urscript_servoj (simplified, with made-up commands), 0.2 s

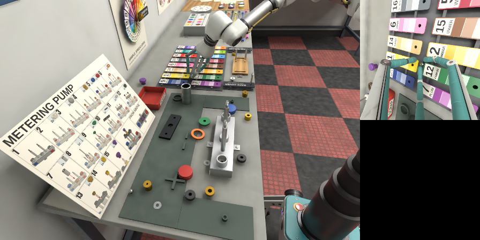R joints 106 56 -122 109 58 -58 -102, 699 -329 16, 47 -10 -87, -86 18 -48, 23, tips 0 -18 199, 16 9 199, -15 9 199. Torso joints 310. Base. Camera 374 560 550, 32 -68 -66, -93 -36 -7
servoj([1.8530, 0.9782, -2.1227, 1.9068, 1.0186, -1.0137, -1.7818])
rq_move(222)
set_thumb([0.000, -0.018, 0.199])
set_index([0.016, 0.009, 0.199])
set_middle([-0.015, 0.009, 0.199])
set_torso([0.310])
set_base([0.000, 0.000, 0.0000])

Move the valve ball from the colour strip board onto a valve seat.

servoj([1.8523, 0.9776, -2.1228, 1.9058, 1.0184, -1.0127, -1.7818])
rq_move(234)
set_thumb([0.000, -0.014, 0.199])
set_index([0.012, 0.007, 0.199])
set_middle([-0.012, 0.007, 0.199])
set_base([0.000, 0.000, -0.0001])
